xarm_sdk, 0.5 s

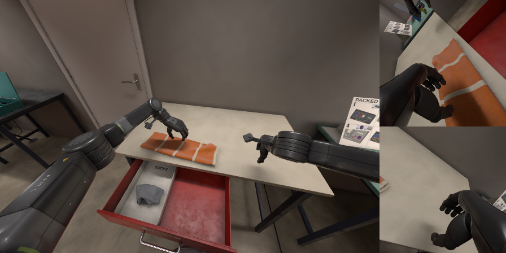R 438 -308 279, 10 -4 -99, 91 -39 11, 51, tips 15 14 124, 21 79 125, 4 80 125, -13 79 122, -27 82 109. L 606 57 219, 12 -5 -99, 23 97 -2, 45, tips 15 -17 124, 21 -77 125, 4 -77 125, -13 -78 122, -28 -80 109. Base. Camera 96 -3 712, 78 -1 -63, -2 -100 0
right.set_servo_cartesian([438.0, -307.9, 278.8, 173.9, -0.1, 66.8])
right.set_gripper_position(449)
right.move_thumb(15.3, 13.8, 124.2)
right.move_index(21.2, 79.1, 125.0)
right.move_middle(4.3, 80.0, 124.9)
right.move_ring(-12.7, 79.5, 121.8)
right.move_little(-27.4, 82.0, 109.4)
left.set_servo_cartesian([605.6, 56.9, 219.2, -178.7, 7.6, 166.7])
left.set_gripper_position(402)
left.move_thumb(15.2, -16.7, 124.2)
left.move_index(21.2, -77.2, 125.3)
left.move_middle(3.6, -77.0, 125.5)
left.move_ring(-12.6, -77.6, 121.7)
left.move_little(-27.8, -79.6, 109.5)
base.move(0.0, 0.0, 0.0)

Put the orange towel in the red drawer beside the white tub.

right.set_servo_cartesian([438.0, -307.7, 278.9, 173.9, -0.1, 66.8])
right.set_gripper_position(448)
right.move_thumb(15.5, 13.5, 124.5)
right.move_index(21.2, 79.0, 125.0)
right.move_middle(3.8, 80.3, 124.7)
right.move_ring(-12.6, 79.7, 121.8)
right.move_little(-27.6, 82.0, 108.8)
left.set_servo_cartesian([594.7, 42.2, 167.7, -178.5, 7.8, 159.0])
left.move_thumb(14.9, -16.3, 124.2)
left.move_index(21.2, -77.1, 125.4)
left.move_middle(3.6, -76.5, 125.5)
left.move_ring(-12.9, -77.2, 121.3)
